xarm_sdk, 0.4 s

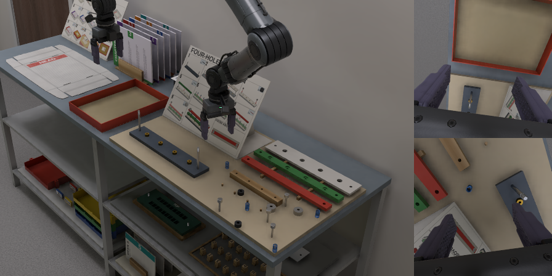R 103 -256 161, 1 0 -100, -95 32 -1, 85. L 40 291 266, 0 0 -100, 100 0 0, 94. Base. Camera -1023 -1422 1145, 58 62 -53, 74 -67 2
right.set_servo_cartesian([103.3, -256.3, 161.5, -179.6, 0.1, -108.8])
right.set_gripper_position(771)
left.set_servo_cartesian([40.5, 290.7, 265.8, 179.9, 0.1, 89.9])
left.set_gripper_position(850)
base.move(0.0, 0.0, 0.0)

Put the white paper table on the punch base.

right.set_servo_cartesian([175.2, -323.7, 163.3, -179.9, -0.1, -98.9])
left.set_servo_cartesian([40.4, 290.9, 265.8, 179.9, 0.1, 89.9])
base.move(0.0, 0.1, 0.0)
